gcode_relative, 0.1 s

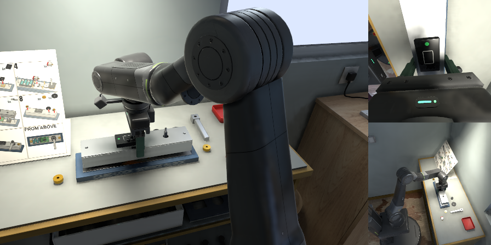R 563 153 70, 0 0 -100, 100 0 0, 68. Base. Camera -51 255 587, 76 -29 -58, -31 -95 7

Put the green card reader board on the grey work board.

G91 G1 X-0.1 Y-0.1 Z15.1 A0.0 B0.0 C0.0 S57.7
